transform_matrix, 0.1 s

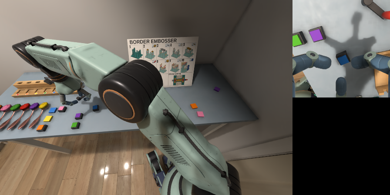R 468 400 98, 1 0 -100, 52 -85 1, 35, tips 0 -26 132, 22 13 132, -22 13 132. Base. Camera 75 184 508, 57 -20 -80, -34 -94 0
matrix: 0.855 0.519 0.009 0.468 0.519 -0.855 -0.003 0.400 0.006 0.007 -1.000 0.098; gripper: 0.035; thumb: 0.000 -0.026 0.132; index: 0.022 0.013 0.132; middle: -0.022 0.013 0.132
base: 0.000 0.000 0.000

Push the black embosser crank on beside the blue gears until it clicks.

matrix: 0.855 0.519 0.006 0.469 0.519 -0.855 -0.004 0.400 0.003 0.007 -1.000 0.098; gripper: 0.036; index: 0.023 0.013 0.132; middle: -0.023 0.013 0.132
base: 0.036 0.027 0.000
